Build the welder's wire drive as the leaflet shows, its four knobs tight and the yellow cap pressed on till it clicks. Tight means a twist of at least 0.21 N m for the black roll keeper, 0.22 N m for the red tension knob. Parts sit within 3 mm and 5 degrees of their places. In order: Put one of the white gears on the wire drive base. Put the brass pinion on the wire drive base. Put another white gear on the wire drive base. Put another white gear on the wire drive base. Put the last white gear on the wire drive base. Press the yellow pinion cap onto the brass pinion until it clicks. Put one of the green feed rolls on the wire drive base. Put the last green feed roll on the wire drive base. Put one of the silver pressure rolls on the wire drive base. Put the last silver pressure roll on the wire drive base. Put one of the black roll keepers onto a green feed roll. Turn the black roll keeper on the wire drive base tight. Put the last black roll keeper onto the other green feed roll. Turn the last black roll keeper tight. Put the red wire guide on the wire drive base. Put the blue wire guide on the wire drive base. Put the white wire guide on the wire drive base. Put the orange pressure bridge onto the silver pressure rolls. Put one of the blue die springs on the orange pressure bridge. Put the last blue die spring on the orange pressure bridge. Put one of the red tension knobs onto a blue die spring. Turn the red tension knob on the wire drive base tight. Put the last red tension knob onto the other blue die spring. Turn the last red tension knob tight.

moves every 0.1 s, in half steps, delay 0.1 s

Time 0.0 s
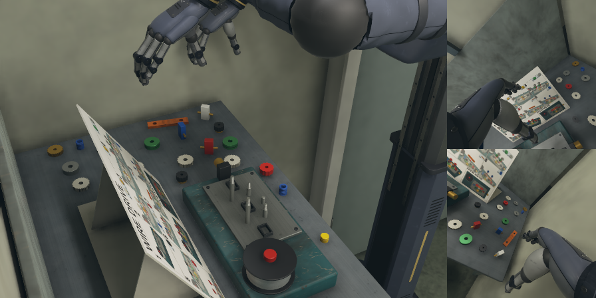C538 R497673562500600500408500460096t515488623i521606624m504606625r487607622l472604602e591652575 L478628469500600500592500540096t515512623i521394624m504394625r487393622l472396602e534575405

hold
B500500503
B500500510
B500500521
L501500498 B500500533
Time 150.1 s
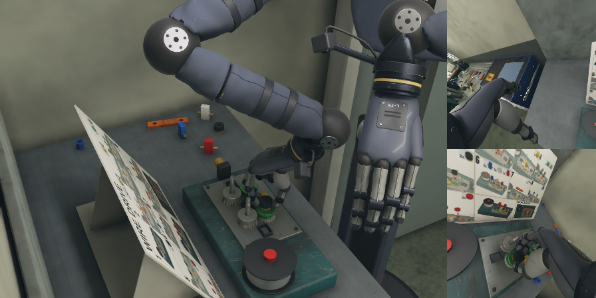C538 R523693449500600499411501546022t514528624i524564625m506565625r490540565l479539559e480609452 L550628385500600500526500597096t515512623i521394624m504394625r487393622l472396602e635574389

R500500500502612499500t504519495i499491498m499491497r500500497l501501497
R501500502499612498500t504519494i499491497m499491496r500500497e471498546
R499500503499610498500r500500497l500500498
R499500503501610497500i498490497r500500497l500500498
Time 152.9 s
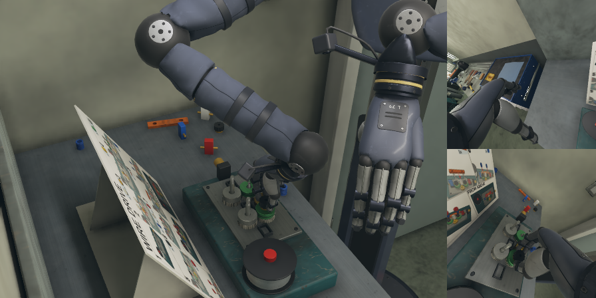C538 R523694449500600499473501596019t515530624i524564625m506564625r490540561l479540556e476611461 L550628385500600500526500597096t515512623i521394624m504394625r487393622l472396602e635574389

R501498502499610498500m500491497l500500498e465486565
R501498502499610498500r500501497l500501498
R501500502499604498500
R501498502499566498500
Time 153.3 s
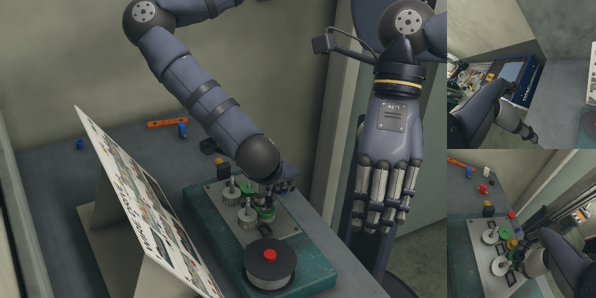C538 R523693449500600500552500586019t515529624i524564625m506564625r490540558l478540553e468609474 L550628385500600500526500597096t515512623i521394624m504394625r487393622l472396602e635575389

R501498502500524500500r500501498l500501498
hold
hold
Rt503515496i498493498m499493497r500501500
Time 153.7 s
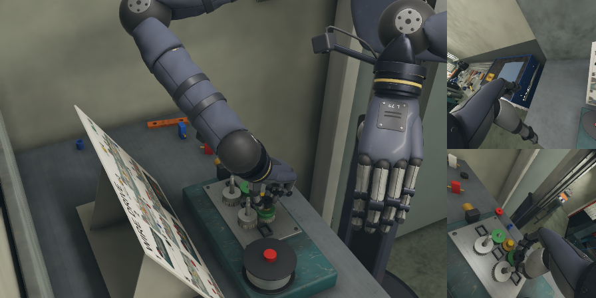C538 R523693449500600500568500574019t515529624i524564625m506564625r490541556l478542551e466608481 L550628385500600500526500597096t515512623i521394624m504394625r487393622l472396602e635575389

R501500502499488498500t501505499i499498499m500498499r500500501
R501500502497450499500t500499500i500501500m500501500l500500501
R503500501498412501500t499498500i501502500m501503500e524510435
R502500499501392502500t499497500i501503500m500504500
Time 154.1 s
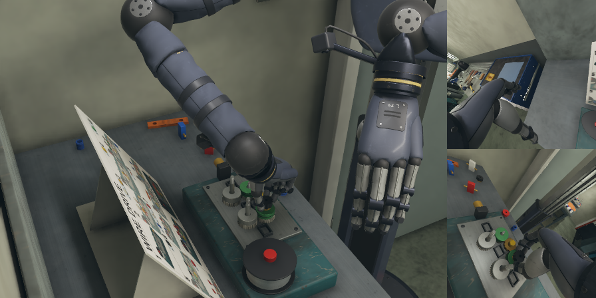C538 R523693450501600499548501588023t515527624i524565625m506565625r490541557l478542551e467609478 L550628385500600500526500597096t515512623i521394624m504394625r487393622l472396602e635574389

R501500497501388502500i500503500m500504500
R500500500501388502500
R501498502499388503500t500499500i499502500r500500502l501498503e532502440
R501498502499388503500r500497503l500499503
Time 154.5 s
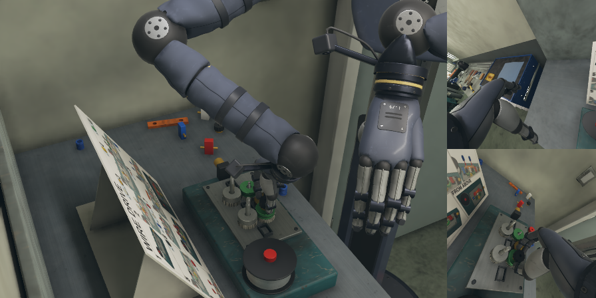C538 R523694449501600500469501595028t514525624i524568625m506569625r490541557l478541552e474611464 L550628385500600500526500597096t515512623i521394624m504394625r487393622l472396602e635574389

R500500500499388503500t501505500i500497500m500496500r500499508l501498507
R500500500501388502500
R502500499501396502500t501505500i500496500m500495500r500501505
R500500500501436502500t500499500i500496500m500495500
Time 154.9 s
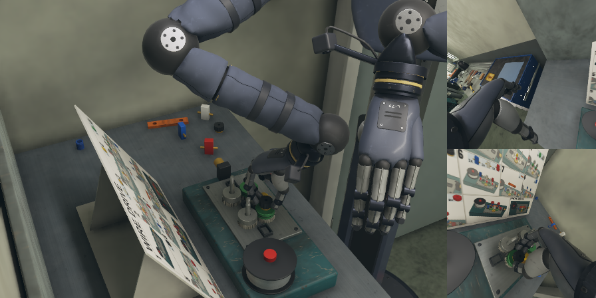C538 R523693449500600500409501542023t516527625i524566625m506566625r490540565l479539559e479610454 L550628385500600500526500597096t515512623i521394624m504394625r487393622l472396602e635574389

R501500502500488500500t499501499i500501500m500499500
R501500502500546500500t499509498i499498500m500497499r500500499
R500500500500588500500t500517495i499495498m500494497r500500497l500500498
R500500500500608500500t502521493i498491497m500491496l501500497
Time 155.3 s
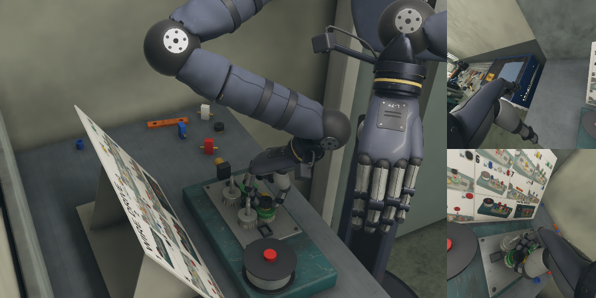C538 R524693449500600500411500546022t515528624i524565625m506565625r490540565l479539559e480610453 L550628385500600500526500597096t515512623i521394624m504394625r487393622l472396602e635574389

R500500500499612498500t503520494r500500497
R499500503499612498500i498491497m499491496r500500497l501501497
R499500503499612498500t503519494r500500497e469492551
R499500503502612499500r500500497l500500498
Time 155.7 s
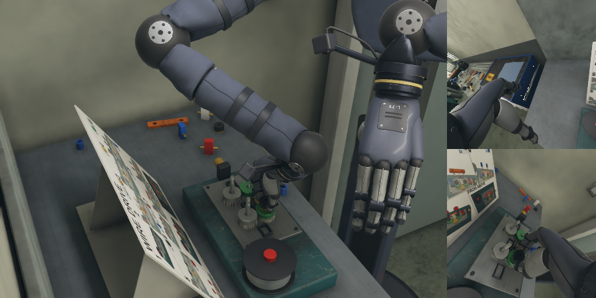C538 R524694449500600499473501596020t515530624i523565625m506564625r490540561l479540555e476612462 L550628385500600500526500597096t515512623i521394624m504394625r487393622l472396602e635574389

R501498502502612499500i499491498r500500497l500500498
R501498502499610498500
R501500502499602498500t502515496i499493498m500494498
R501500502499564498500t501505499i499498499m500498499r500500501
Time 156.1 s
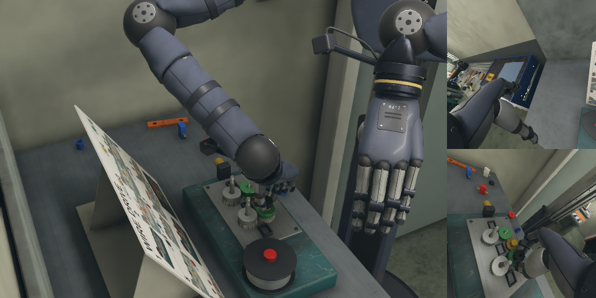C538 R523694449500600500551500586019t515530624i524564625m506564625r491540558l479540553e469610475 L550628385500600500526500597096t515512623i521394624m504394625r487393622l472396602e635574389

R501498502499514498500t500499500i500501500m500501500l500500501
R503500501500456500500t500498500i500502500m500502500e510504466
R503500501500412500500t500497500i500503500m500503500
R502500499498392501500i500502500
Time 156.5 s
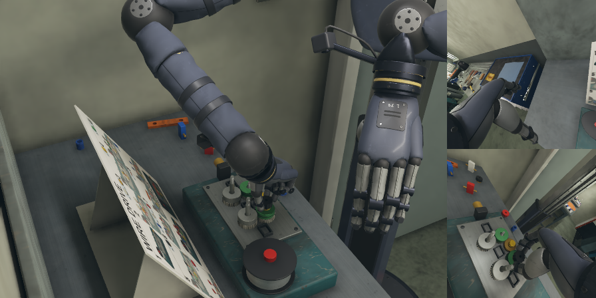C538 R523694450500600500549500587024t515526624i524566625m506566625r491540559l479540554e467609478 L550628385500600500526500597096t515512623i521394624m504394625r487393622l472396602e635574389

R502500499498388501500e533510427
R500500500499386503500t500499500m500501500r500500502l500500502
R500498500501386502500i500501500m500501500r500501503l500500503
R500498500501386502500m501501500r500500504l500500503
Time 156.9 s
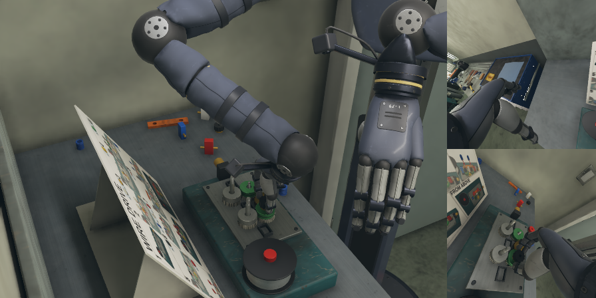C538 R523694450501600499470501595028t515525624i524567625m506568625r491540561l478540555e474611464 L550628385500600500526500597096t515512623i521394624m504394625r487393622l472396602e635574389

R499500498499386503500t500505500i500497500m501497500r499500505l500499504e529492448
R500500500499388503500m501496500e530474439
R502498499501396502500t500505500m500496500
R501498502501436502500t500499500i500496500
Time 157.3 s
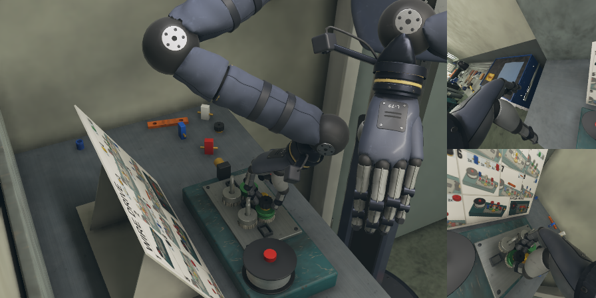C538 R523694449501600499410501543023t515527625i524566625m507566625r490540566l478539559e480609453 L550628385500600500526500597096t515512623i521394624m504394625r487393622l472396602e635574389

R501500502500486500500t500504499i500499500
R501500502500544500500t500511497i499496499m500495498r500500498l501501498
R500500500500588500500t501519494i499493498m500492497r500500497
R500500500500608500500t502521493i499492497m499491496l501501497
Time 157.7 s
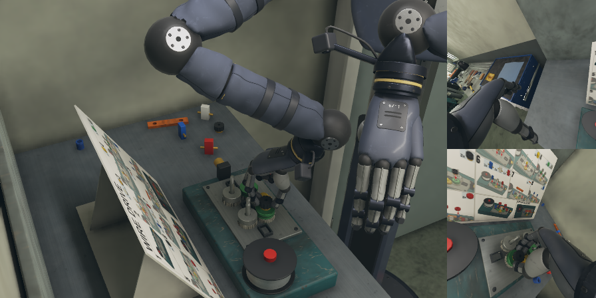C538 R524694449500600499411500546021t515529624i524565625m507565625r490540565l479539559e481608451 L550628385500600500526500597096t515512623i521394624m504394625r487393622l472396602e635574389

R501500502500612500500t502520494i499491498m499491497r500500497
R499500503499612498500i498491497r500500497l501500498
R499498503501612497500l500500498
R501500502501610497500r500500497l500500498
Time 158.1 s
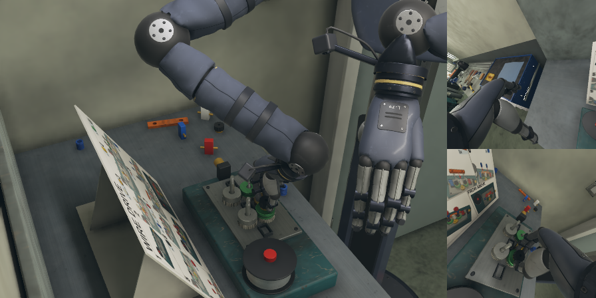C538 R523694449500600499473501596020t515530624i524564625m506565625r490540562l479540556e476610460 L550628385500600500526500597096t515512623i521394624m504394625r487393622l472396602e635574389

R501500502499610498500
R501498502499610498500t503520494r500501497l500501498
R501498502499604498500
R503498501500566500500
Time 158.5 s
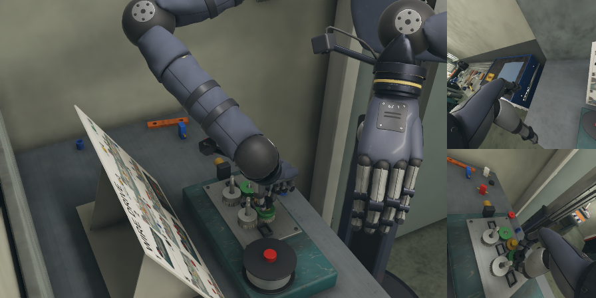C538 R523694449500600500552500586020t515530624i523564625m506564625r490540559l478541553e468609474 L550628385500600500526500597096t515512623i521394624m504394625r487393622l472396602e635574389

Rr500501498l500501498
hold
hold
Rt501510497i499496499m500495498
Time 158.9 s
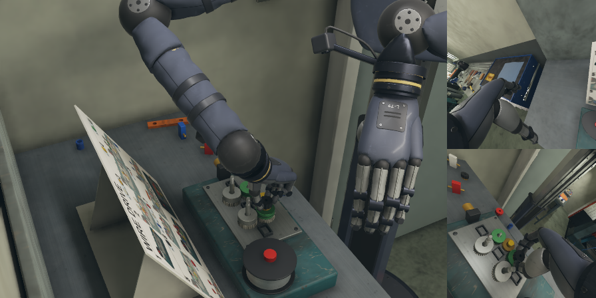C538 R523694449500600500568500574020t515530624i523564625m506564625r490541556l478542551e466607481 L550628385500600500526500597096t515512623i521394624m504394625r487393622l472396602e635574389

R503500501499490498500t499500500i500499500m500500501r500500501l500499501
R503500501499450498500t499498500i500501500m500502500e512504461
R503500501498410501500t500498500i500503500m500503500
R502500499499392503500t500498500i500504500m500504500
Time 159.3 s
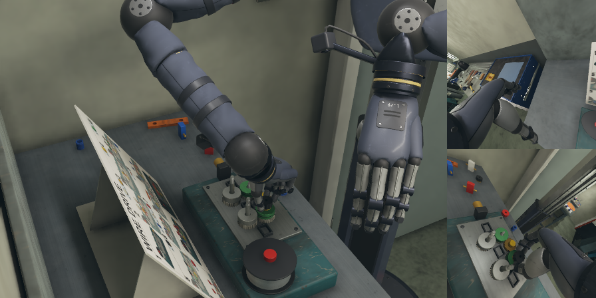C538 R523694450501600499548500588024t515526625i523565625m506566626r490541557l478541552e467608478 L550628385500600500526500597096t515512623i521394624m504394625r487393622l472396602e635574389

R501500497501388502500m500503500
R500500500501386502500i500501500e535506430
R500498500499386503500t500499500r500500502l501500502
R498498501499388503500r500499504l501498503
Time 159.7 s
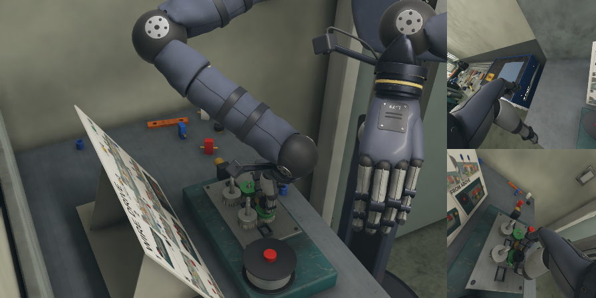C538 R524694450501600500469501595029t515525625i523568625m506569625r490541557l478541552e474610463 L550628385500600500526500597096t515512623i521394624m504394625r487393622l472396602e635574389

R500500500499388503500t500506500i500497500m501496500r500499508l501498507
R499500498499388503500i500496500m501495500
R499498498501394502500t500506500m500495500
R500498500501434502500t500500499i500496501m500499500
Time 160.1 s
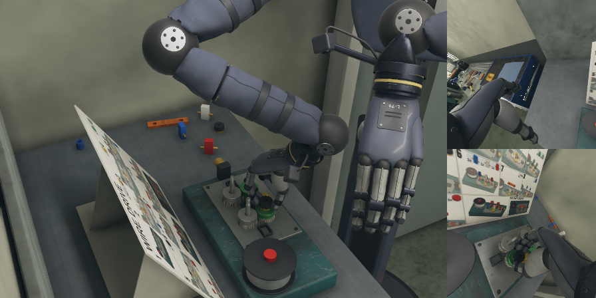C538 R523694449501600499410501543023t515528625i524566625m507566626r490540565l479539559e480610454 L550628385500600500526500597096t515512623i521394624m504394625r487393622l472396602e635574389

R501500502500486500500t500506498i500499500m500497499
R501500502500544500500t500514496i499495498m500494497r500500498l500501498
R500500500500588500500t501522494i499492497m499490496r500500497l501500497
R500500500500608500500t502521493i499492497l501501497
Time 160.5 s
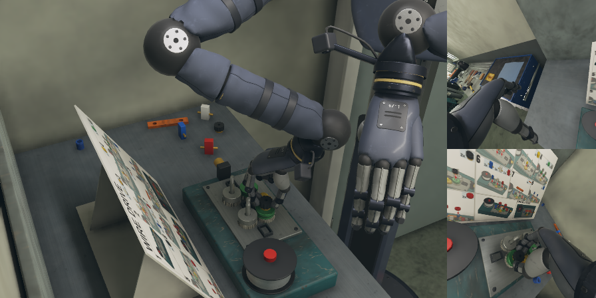C538 R524694449500600500411501546021t515529624i524565625m506565625r490540565l478539558e480610453 L550628385500600500526500597096t515512623i521394624m504394625r487393622l472396602e635574389

R499500503500612500500i499492497m500490496r500500497l501501497e476502537
R499500503500612500500i498491497r500500497
R499498503501612497500m500490496l500500498
R499498503501610497500r500500497l500500498
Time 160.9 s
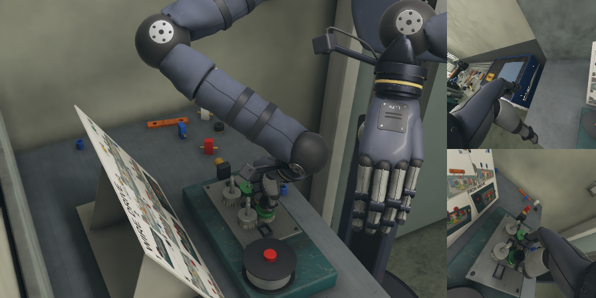C538 R524694449499600499463500593020t515530624i524564625m507565625r490540561l479540555e476611460 L550628385500600500526500597096t515512623i521394624m504394625r487393622l472396602e635575389

R501500502499610498500
R501500502500612500500t503520494r500501497l500501498e467484573
R501498502499604498500t502515496i499494498m500493497
R501498502499564498500t501505499i500498499m500497499r500500501l501500500
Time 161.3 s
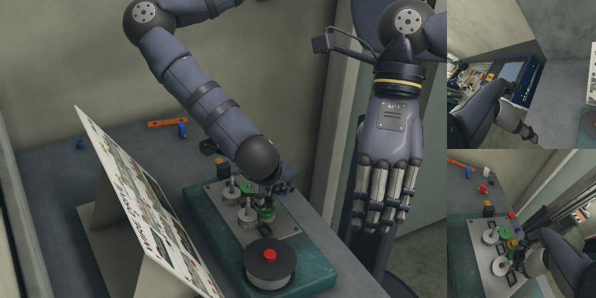C538 R523694449500600500552500585020t515530624i523564625m506565625r490541558l479541553e469609474 L550628385500600500526500597096t515512623i521394624m504394625r487393622l472396602e635574389

R503498501497514499500t500499500i500501500m500501500l500499501
R503500501498456501500t501498500i500502500m500502500
R503500501500410500500t501498500i500504500m500503500e524512435
R502500499500390500500t500499499m500503500
